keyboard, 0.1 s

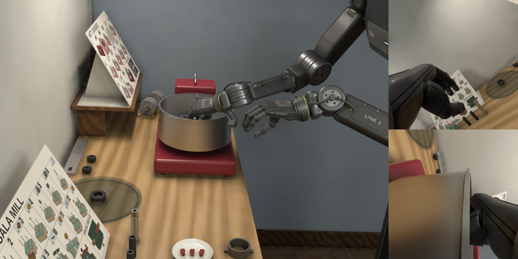R 40 633 1517, -16 75 65, -99 -15 -7, 10, tips 13 23 104, 12 55 106, 5 38 52, -9 36 47, -18 35 43. L 170 493 1131, -57 82 -2, 82 57 2, 22, tips 12 -22 104, 18 -57 106, 3 -57 106, -11 -58 102, -23 -59 92. Base. Camera 795, 2 40 91, 100 -5 0

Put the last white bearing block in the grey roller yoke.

R> f1 s1 x10 index 1 -1 -1
